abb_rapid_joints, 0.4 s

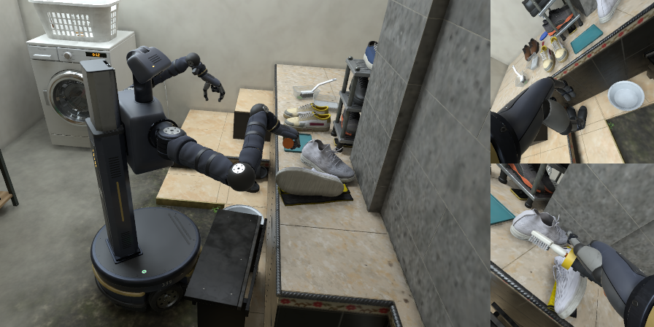R joints 86 73 -65 121 54 -92 65, 520 -376 834, 17 -11 -98, 89 -41 20, 0, tips 66 96 78, 21 45 90, 5 41 84, -11 40 79, -29 45 71. L joints 78 63 -50 117 85 -85 21, 490 240 835, 0 0 -100, -87 49 0, 50, tips 15 -14 124, 23 -79 125, 6 -79 125, -10 -40 66, -22 -39 60. Torso joints 400. Base. Camera -360 -1357 1564, 48 70 -53, 85 -53 6
T_ROB_R: MoveAbsJ [86.5,73.3,-65.2,121.4,53.8,-92.2,64.7], vmax, fine, tool0;
T_ROB_R: g_MoveTo 0.0;
T_ROB_R: Set_thumb [65.8,96.0,77.9];
T_ROB_R: Set_index [21.3,45.3,89.6];
T_ROB_R: Set_middle [4.7,40.5,84.4];
T_ROB_R: Set_ring [-11.2,39.6,79.3];
T_ROB_R: Set_little [-28.8,44.6,71.4];
T_ROB_L: MoveAbsJ [78.1,63.1,-49.8,116.9,84.5,-84.6,21.5], vmax, fine, tool0;
T_ROB_L: g_MoveTo 49.8;
T_ROB_L: Set_thumb [15.1,-14.5,124.0];
T_ROB_L: Set_index [23.4,-79.4,124.9];
T_ROB_L: Set_middle [6.4,-79.1,125.0];
T_ROB_L: Set_ring [-9.8,-40.3,65.7];
T_ROB_L: Set_little [-21.6,-39.1,59.5];
Set_torso [399.8];
Set_base [0.0,0.0,0.0];

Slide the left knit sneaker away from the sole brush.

T_ROB_R: MoveAbsJ [86.5,73.3,-65.2,121.4,53.9,-92.3,64.7], vmax, fine, tool0;
T_ROB_R: Set_thumb [64.1,95.4,80.0];
T_ROB_R: Set_index [21.3,43.7,85.0];
T_ROB_R: Set_middle [4.7,40.3,78.2];
T_ROB_R: Set_ring [-11.2,39.5,74.1];
T_ROB_R: Set_little [-28.9,44.5,69.6];
T_ROB_L: g_MoveTo 49.7;
T_ROB_L: Set_thumb [15.0,-15.0,124.0];
T_ROB_L: Set_index [23.5,-79.1,124.9];
T_ROB_L: Set_middle [6.1,-78.6,125.0];
T_ROB_L: Set_ring [-9.8,-40.5,65.7];
T_ROB_L: Set_little [-21.4,-39.4,59.4];
Set_base [0.8,0.0,-0.3];
